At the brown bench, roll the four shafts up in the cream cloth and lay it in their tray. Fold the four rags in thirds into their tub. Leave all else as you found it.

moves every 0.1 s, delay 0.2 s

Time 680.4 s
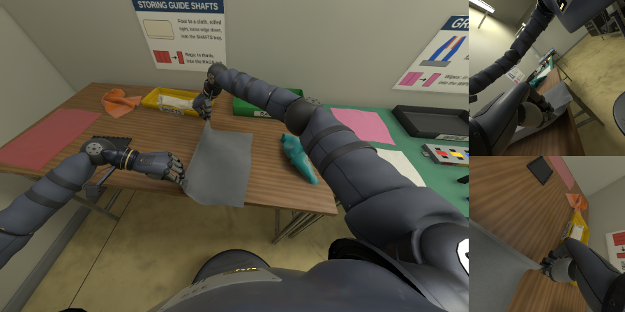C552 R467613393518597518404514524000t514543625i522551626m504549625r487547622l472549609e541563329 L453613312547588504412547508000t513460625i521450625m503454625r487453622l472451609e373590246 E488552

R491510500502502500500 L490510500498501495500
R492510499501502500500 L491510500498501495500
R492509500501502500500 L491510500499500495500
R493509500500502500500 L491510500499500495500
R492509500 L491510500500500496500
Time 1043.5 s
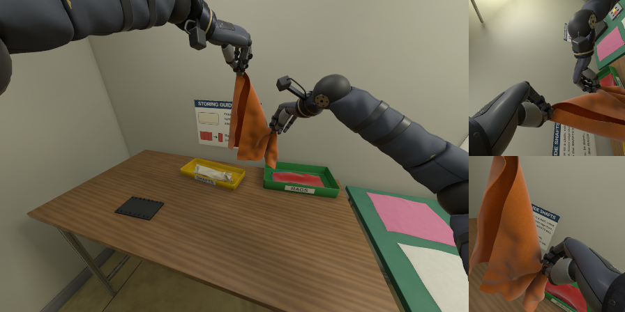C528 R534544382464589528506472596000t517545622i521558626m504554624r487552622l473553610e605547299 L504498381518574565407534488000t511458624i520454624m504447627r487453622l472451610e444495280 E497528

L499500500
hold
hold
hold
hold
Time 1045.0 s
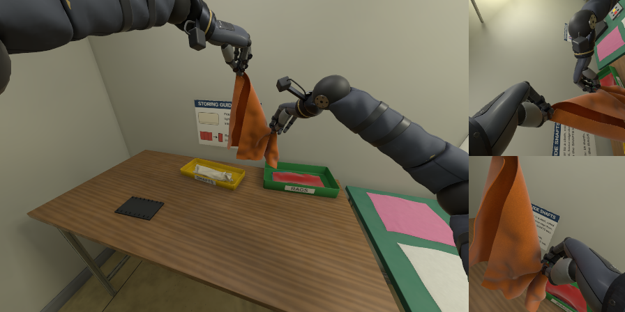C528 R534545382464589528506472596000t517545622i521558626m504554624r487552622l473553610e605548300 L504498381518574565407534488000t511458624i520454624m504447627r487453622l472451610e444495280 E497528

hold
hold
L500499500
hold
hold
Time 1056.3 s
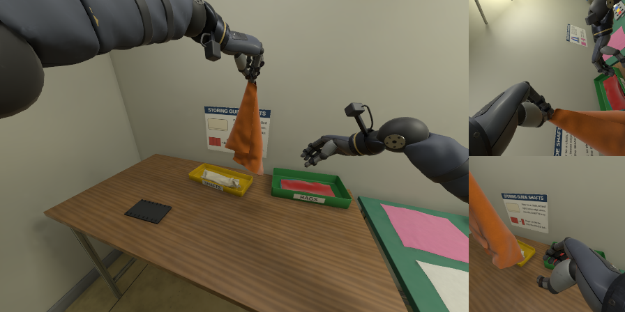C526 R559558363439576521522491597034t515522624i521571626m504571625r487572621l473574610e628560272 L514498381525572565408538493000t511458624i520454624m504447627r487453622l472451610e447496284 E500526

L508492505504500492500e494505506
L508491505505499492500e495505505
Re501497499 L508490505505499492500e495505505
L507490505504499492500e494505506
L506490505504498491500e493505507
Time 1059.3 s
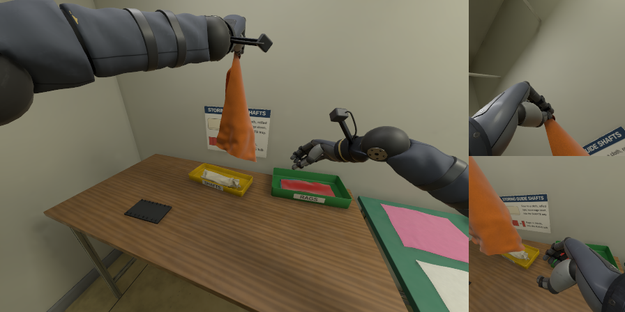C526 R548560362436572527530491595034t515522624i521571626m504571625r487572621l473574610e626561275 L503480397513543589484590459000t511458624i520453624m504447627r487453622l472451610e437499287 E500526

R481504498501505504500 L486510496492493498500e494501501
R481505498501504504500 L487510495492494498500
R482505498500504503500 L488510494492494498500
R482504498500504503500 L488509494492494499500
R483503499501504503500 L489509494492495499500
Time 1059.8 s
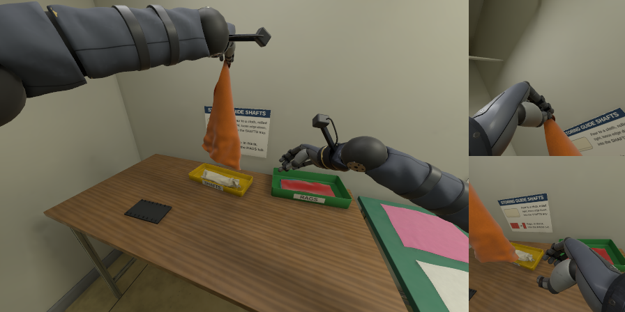C526 R538563362434567533538493592034t515522624i521571626m504571625r487572621l473574610e622562281 L495486395505556583495583445000t511458624i520453624m504447627r487453622l472451610e434499287 E500526

R484504499501503503500 L489510493492496499500
R485504498500503502500 L489510493492496499500
R487503498500503502500 L490509493492496500500
R489502499501503502500 L491508493493497500500
R491502499501502502500 L492508493493497500500
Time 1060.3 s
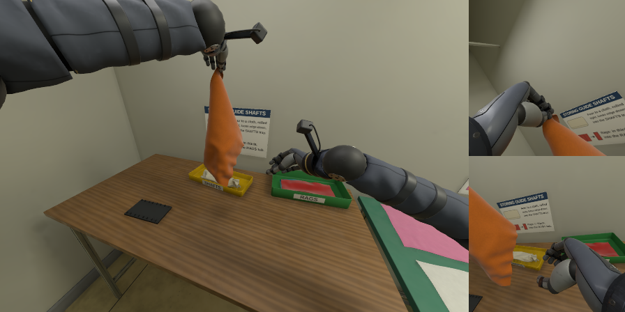C526 R529565361433564538545494589034t515522624i521571626m504571625r487572621l473574610e618564286 L489491391499567574502574433000t511457624i520453625m504447627r487453622l472451610e432499286 E500526

R493502499 L493508493493497500500
R495501499500501501500 L493507493494498500500
R497501499 L494506493495498500500
R498500500 L496503496
hold
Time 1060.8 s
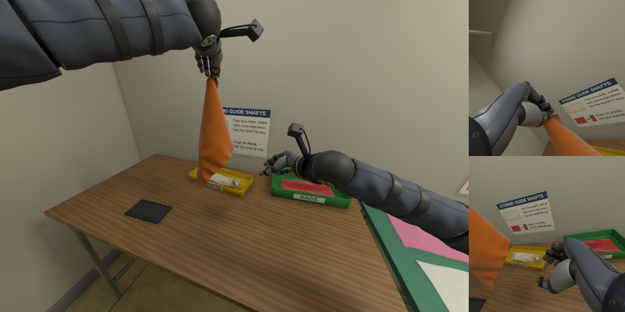C526 R525565361432562540547495588034t515522624i521571626m504571625r487572621l473574610e615565288 L485496388496575566505566425000t511457624i520453625m504447627r487453622l472451610e430498285 E500526

L500500500499500500500
hold
hold
L500499499
hold
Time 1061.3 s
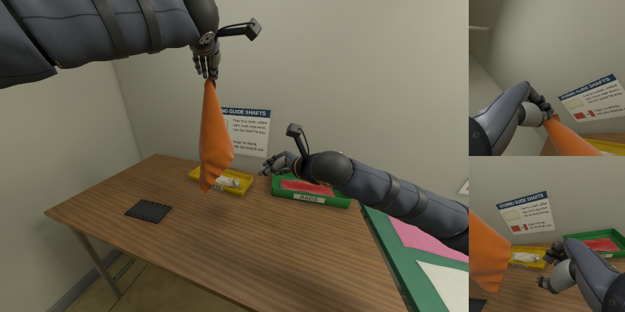C526 R525566361432561540548495588034t515522624i521571626m504571625r487572621l473574610e615565289 L484497387495577564506564423000t511457624i520453625m504447627r487453622l472451610e429498285 E500526

hold
R499500500 L500499499
hold
hold
hold
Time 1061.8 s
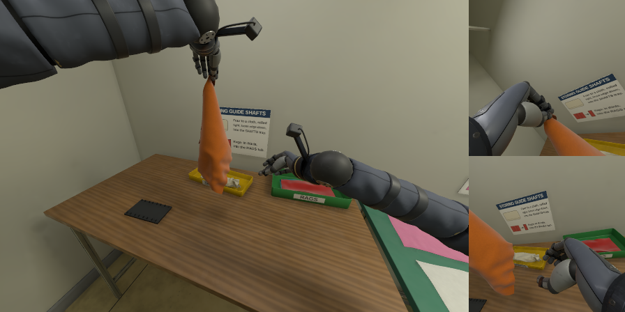C526 R525566361432561540548495588034t515522624i521571626m504571625r487572621l473574610e615565289 L484496386495577564506564423000t511457624i520453625m504447627r487453622l472451610e429498285 E500526

hold
hold
hold
hold
hold
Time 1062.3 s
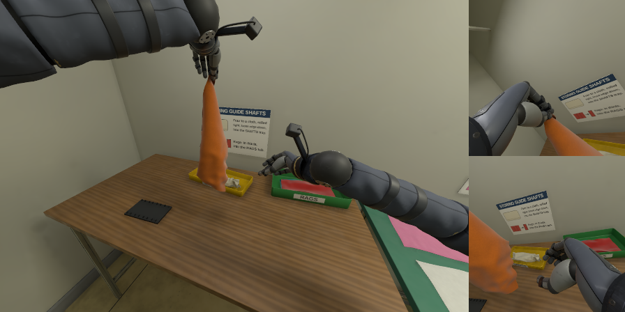C526 R525566361432561540548495588034t515522624i521571626m504571625r487572621l473574610e615565289 L484496386495577564506564423000t511457624i520453625m504447627r487453622l472451610e429498285 E500526

hold
hold
hold
hold
hold
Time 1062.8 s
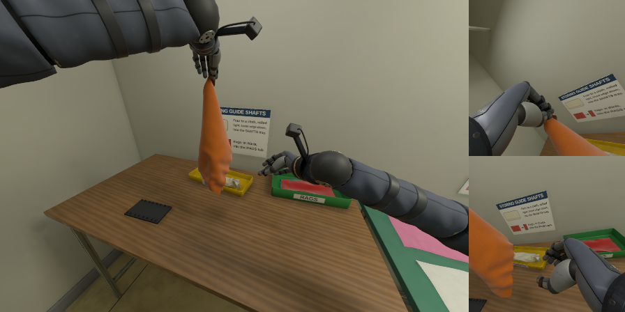C526 R525566361432561540548495588034t515522624i521571626m504571625r487572621l473574610e615565289 L484496386495577564506564423000t511457624i520453625m504447627r487453622l472451610e429498285 E500526

hold
hold
hold
hold
hold
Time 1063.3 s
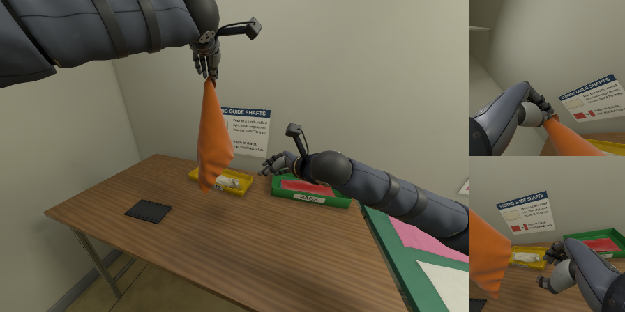C526 R525566361432561540548495588034t515522624i521571626m504571625r487572621l473574610e615565289 L484496386495577564506564423000t511457624i520453625m504447627r487453622l472451610e429498285 E500526

hold
hold
hold
hold
hold
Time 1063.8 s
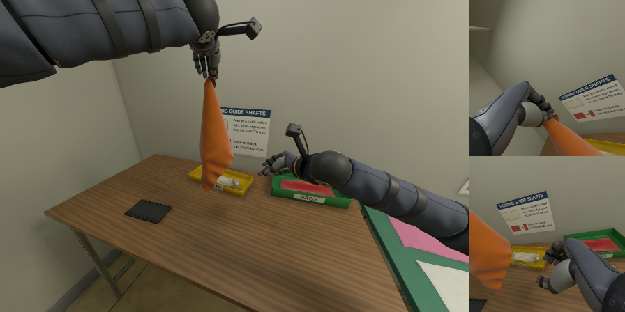C526 R525566361432561540548495588034t515522624i521571626m504571625r487572621l473574610e615565289 L484496386495577564506564423000t511457624i520453625m504447627r487453622l472451610e429498285 E500526

hold
hold
hold
hold
hold
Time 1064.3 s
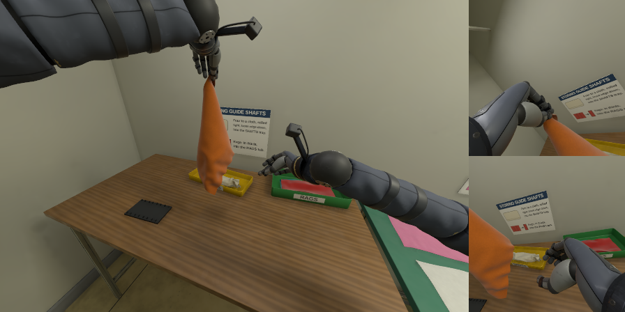C526 R525566361432561540548495588034t515522624i521571626m504571625r487572621l473574610e615565289 L484496386495577564506564423000t511457624i520453625m504447627r487453622l472451610e429498285 E500526

hold
hold
hold
hold
hold
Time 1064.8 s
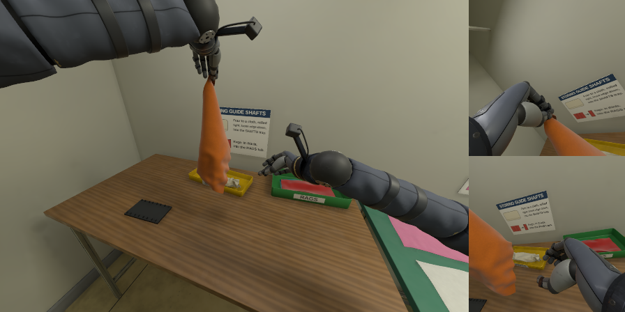C526 R525566361432561540548495588034t515522624i521571626m504571625r487572621l473574610e615565289 L484496386495577564506564423000t511457624i520453625m504447627r487453622l472451610e429498285 E500526

hold
hold
hold
hold
hold
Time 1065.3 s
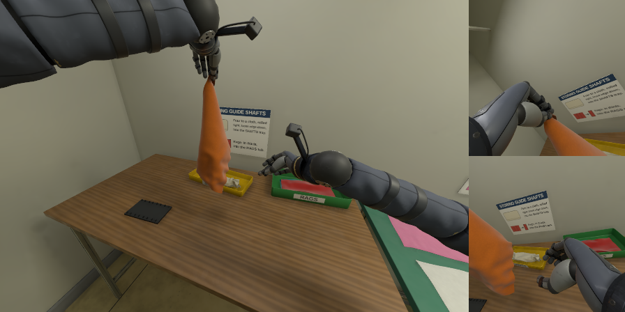C526 R525566361432561540548495588034t515522624i521571626m504571625r487572621l473574610e615565289 L484496386495577564506564423000t511457624i520453625m504447627r487453622l472451610e429498285 E500526

hold
hold
hold
hold
hold
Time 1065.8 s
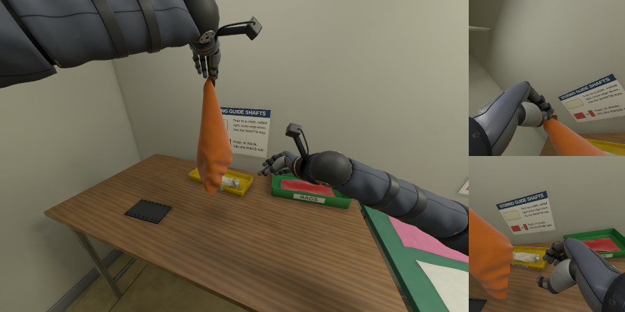C526 R525566361432561540548495588034t515522624i521571626m504571625r487572621l473574610e615565289 L484496386495577564506564423000t511457624i520453625m504447627r487453622l472451610e429498285 E500526

hold
hold
hold
hold
hold
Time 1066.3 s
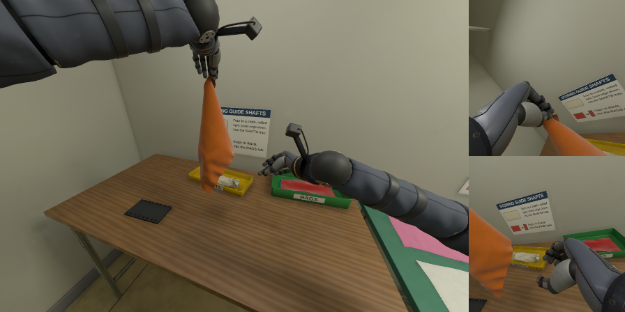C526 R525566361432561540548495588034t515522624i521571626m504571625r487572621l473574610e615565289 L484496386495577564506564423000t511457624i520453625m504447627r487453622l472451610e429498285 E500526

hold
hold
hold
hold
hold
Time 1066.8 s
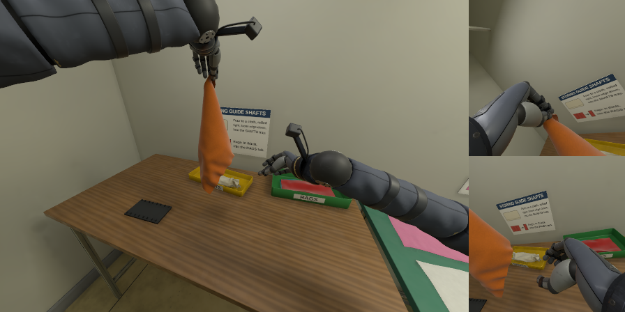C526 R525566361432561540548495588034t515522624i521571626m504571625r487572621l473574610e615565289 L484496386495577564506564423000t511457624i520453625m504447627r487453622l472451610e429498285 E500526

hold
hold
hold
hold
hold
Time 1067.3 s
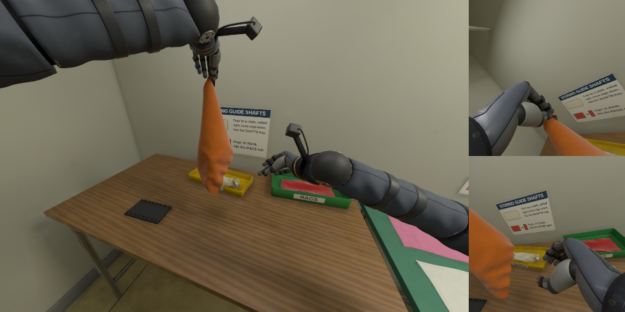C526 R525566361432561540548495588034t515522624i521571626m504571625r487572621l473574610e615565289 L484496386495577564506564423000t511457624i520453625m504447627r487453622l472451610e429498285 E500526

hold
hold
hold
hold
hold
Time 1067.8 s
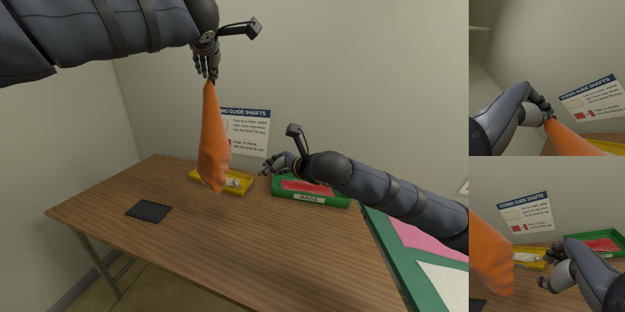C526 R525566361432561540548495588034t515522624i521571626m504571625r487572621l473574610e615565289 L484496386495577564506564423000t511457624i520453625m504447627r487453622l472451610e429498285 E500526

hold
hold
hold
hold
hold
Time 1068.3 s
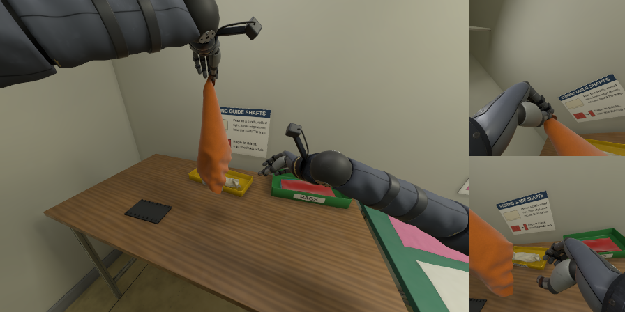C526 R525566361432561540548495588034t515522624i521571626m504571625r487572621l473574610e615565289 L484496386495577564506564423000t511457624i520453625m504447627r487453622l472451610e429498285 E500526

hold
hold
hold
hold
hold
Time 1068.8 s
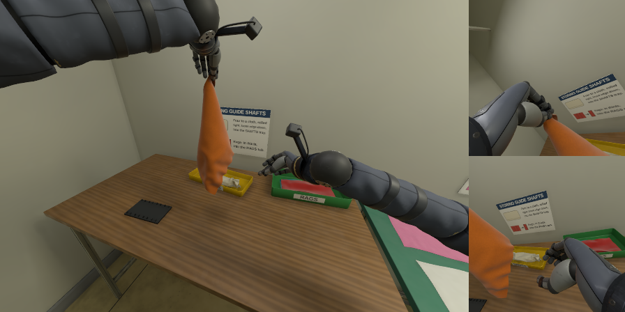C526 R525566361432561540548495588034t515522624i521571626m504571625r487572621l473574610e615565289 L484496386495577564506564423000t511457624i520453625m504447627r487453622l472451610e429498285 E500526

hold
hold
hold
hold
hold
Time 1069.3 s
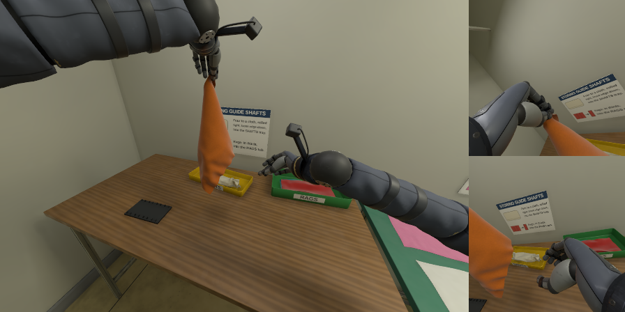C526 R525566361432561540548495588034t515522624i521571626m504571625r487572621l473574610e615565289 L484496386495577564506564423000t511457624i520453625m504447627r487453622l472451610e429498285 E500526

hold
hold
hold
hold
R501502511500495503500
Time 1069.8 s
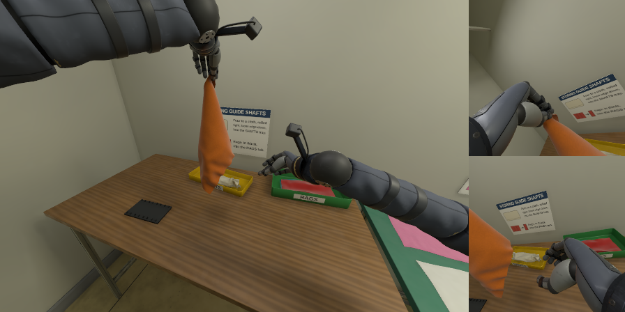C526 R525566361432561540548495588034t515522624i521571626m504571625r487572621l473574610e615565289 L484496386495577564506564423000t511457624i520453625m504447627r487453622l472451610e429498285 E500526

R503504523500490507500e505506494
R505506529501488509500e505507494 Le502497497
R505506529501488509500
R504506529501488509500
R503505529501488509500
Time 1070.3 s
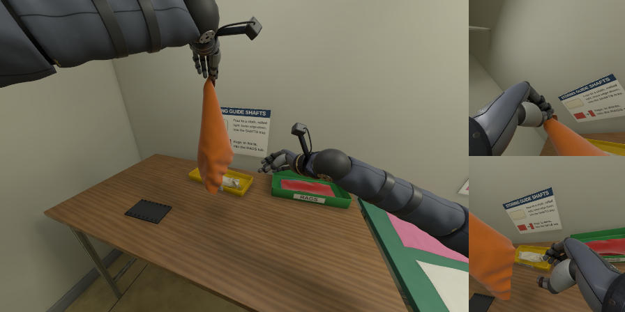C526 R525567370422555531535498594034t515522624i521571626m504571625r487572621l473574610e616568287 L484496386495577564506564423000t511457624i520453625m504447627r487453622l472451610e430497284 E500526

R502505529501489509500
R502505530501489509500
R501505530501488509500
R500505530501488509500
R498504530501489509500
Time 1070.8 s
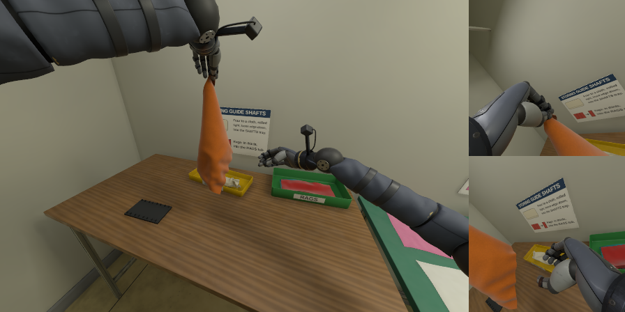C526 R526569385409541512514501599034t515522624i521571626m504571625r487572621l473574610e610573292 L484496386495577564506564423000t511457624i520453625m504447627r487453622l472451610e430497284 E500526

R497505530501489509500
R497505529501489509500
R497505527500489509500
R497504518500492506500
R498502507
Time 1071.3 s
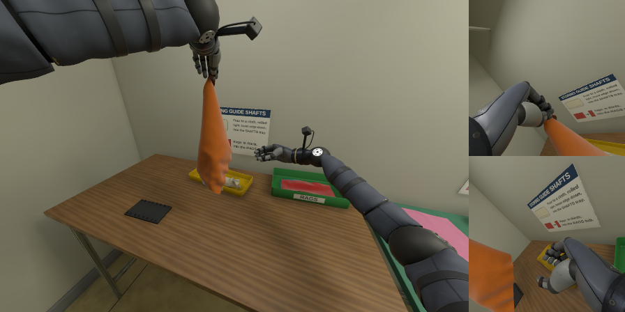C526 R525571400403525492492501600034t515522624i521571626m504571625r487572621l473574610e588580305 L484496386495577564506564423000t511457624i520453625m504447627r487453622l472451610e430497284 E500526

hold
hold
hold
hold
hold
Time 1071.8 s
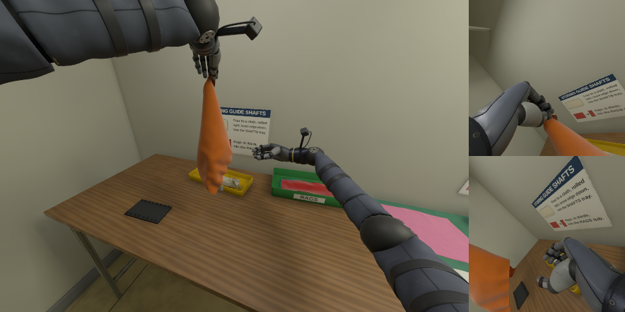C526 R524572403403521487487500599034t515522624i521571626m504571625r487572621l473574610e584578307 L484496386495577564506564423000t511457624i520453625m504447627r487453622l472451610e430497284 E500526

R500501501
hold
hold
hold
hold
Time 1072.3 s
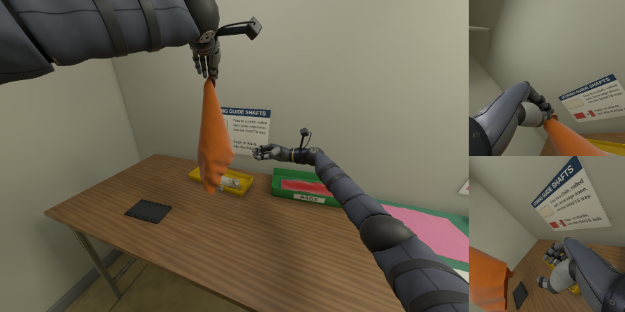C526 R525572403403521487487500599034t515522624i521571626m504571625r487572621l473574610e584578307 L484496386495577564506564423000t511457624i520453625m504447627r487453622l472451610e430497284 E500526

hold
hold
hold
hold
hold
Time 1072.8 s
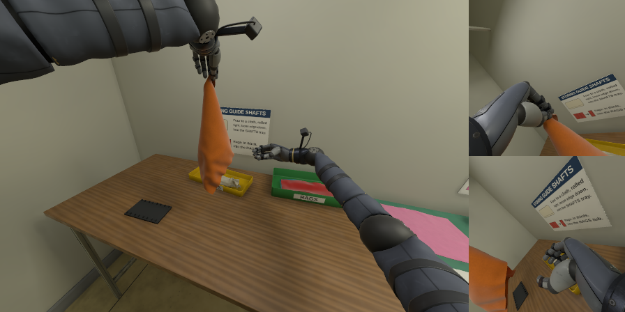C526 R524572403403521487487500599034t515522624i521571626m504571625r487572621l473574610e584578307 L484496386495577564506564423000t511457624i520453625m504447627r487453622l472451610e430497284 E500526

hold
hold
hold
hold
hold
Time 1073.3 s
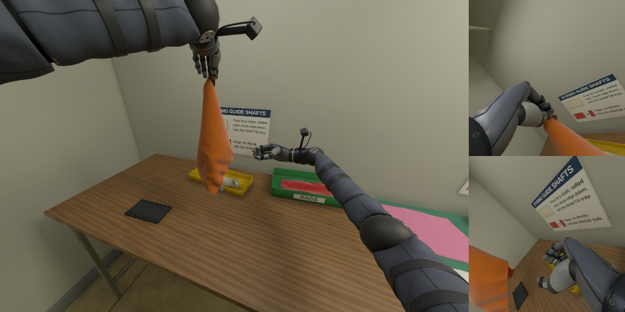C526 R525572403403521487487500599034t515522624i521571626m504571625r487572621l473574610e584578307 L484496386495577564506564423000t511457624i520453625m504447627r487453622l472451610e430497284 E500526

hold
hold
hold
hold
hold
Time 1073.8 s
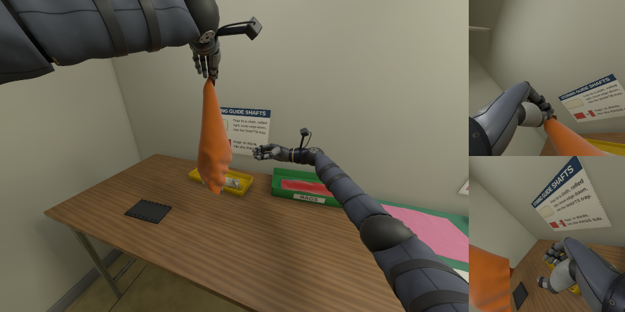C526 R525572403403521487487500599034t515522624i521571626m504571625r487572621l473574610e584578307 L484496386495577564506564423000t511457624i520453625m504447627r487453622l472451610e430497284 E500526

hold
hold
hold
hold
hold
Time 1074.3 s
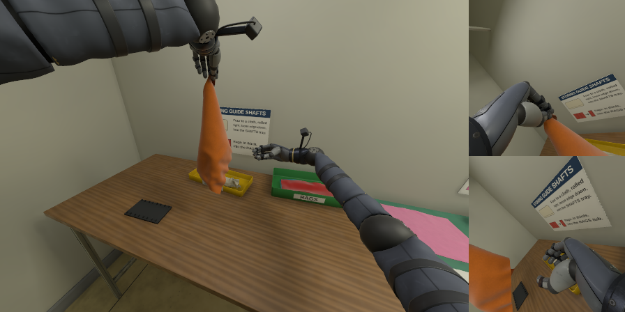C526 R525572403403521487487500599034t515522624i521571626m504571625r487572621l473574610e584578307 L484496386495577564506564423000t511457624i520453625m504447627r487453622l472451610e430497284 E500526

hold
hold
hold
hold
hold
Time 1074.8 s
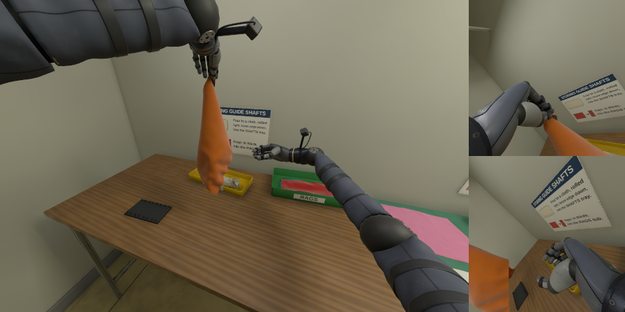C526 R525572403403521487487500599034t515522624i521571626m504571625r487572621l473574610e584578307 L484496386495577564506564423000t511457624i520453625m504447627r487453622l472451610e430497284 E500526

hold
hold
hold
hold
hold
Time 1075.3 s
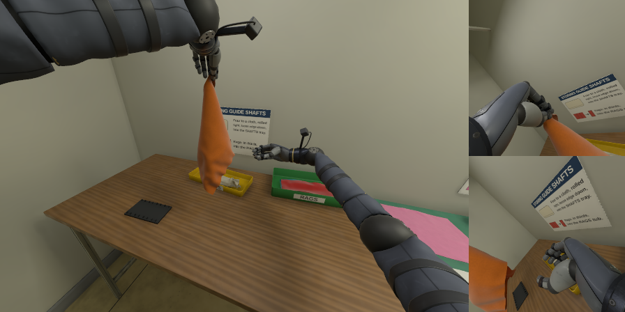C526 R525572403403521487487500599034t515522624i521571626m504571625r487572621l473574610e584578307 L484496386495577564506564423000t511457624i520453625m504447627r487453622l472451610e430497284 E500526

hold
hold
hold
hold
hold
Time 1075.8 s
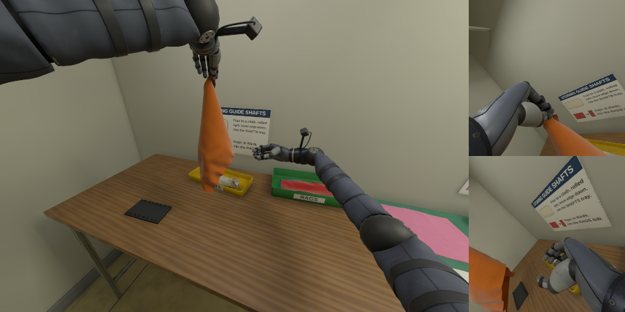C526 R525572403403521487487500599034t515522624i521571626m504571625r487572621l473574610e584578307 L484496386495577564506564423000t511457624i520453625m504447627r487453622l472451610e430497284 E500526

hold
hold
hold
hold
hold
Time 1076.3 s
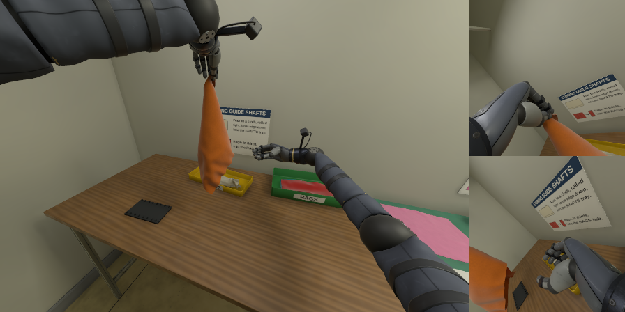C526 R525572403403521487487500599034t515522624i521571626m504571625r487572621l473574610e584578307 L484496386495577564506564423000t511457624i520453625m504447627r487453622l472451610e430497284 E500526

hold
hold
hold
hold
hold
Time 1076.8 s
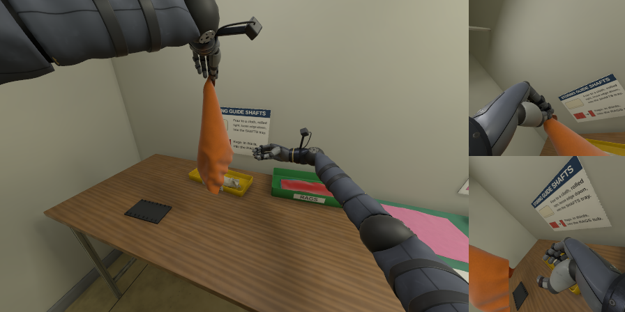C526 R525572403403521487487500599034t515522624i521571626m504571625r487572621l473574610e584578307 L484496386495577564506564423000t511457624i520453625m504447627r487453622l472451610e430497284 E500526

hold
hold
hold
hold
L500500499
